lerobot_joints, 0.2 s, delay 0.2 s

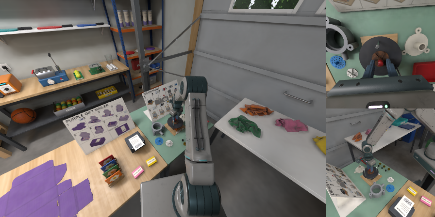R joints 11 49 3 92 -4 39 -34, 613 -89 106, 0 0 -100, 47 -88 0, 32. Torso joints 604. Base. Camera 5 135 821, 72 -13 -68, -18 -98 0
{"j1.pos": 11.4, "j2.pos": 48.8, "j3.pos": 3.4, "j4.pos": 92.2, "j5.pos": -4.4, "j6.pos": 39.3, "j7.pos": -34.0, "grip.pos": 29, "t1.pos": 604.2, "forward.pos": 0.0, "left.pos": 0.0, "turn_left.pos": 0.0}

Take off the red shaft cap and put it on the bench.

{"j1.pos": 11.4, "j2.pos": 48.6, "j3.pos": 3.5, "j4.pos": 92.3, "j5.pos": -4.4, "j6.pos": 39.5, "j7.pos": -34.0, "grip.pos": 0, "t1.pos": 604.2, "forward.pos": 0.0, "left.pos": 0.0, "turn_left.pos": 0.0}
